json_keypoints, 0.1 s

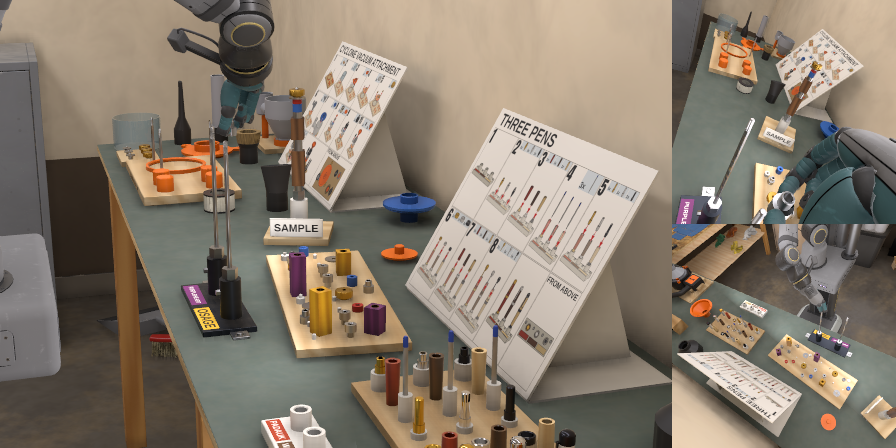R 423 214 1043, -25 20 -95, 57 82 3, 5, tips 14 26 90, 15 50 92, 5 37 57. Base. Camera 144 -1222 1339, 27 92 -28, 96 -29 -1
{"arm": {"points": [453.6, 189.4, 1156.4, 416.3, 203.7, 1042.5, 430.5, 224.3, 1043.2], "thumb": [14.4, 25.7, 90.3], "index": [15.1, 49.9, 91.7], "middle": [5.0, 36.8, 57.5]}, "base": [0.0, 0.0, 0.000]}

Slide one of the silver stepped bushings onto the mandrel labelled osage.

{"arm": {"points": [446.8, 193.5, 1152.1, 410.3, 208.9, 1038.3, 422.9, 227.1, 1038.9], "thumb": [14.6, 27.0, 90.4], "index": [15.2, 47.7, 90.8], "middle": [4.9, 36.9, 57.4]}}
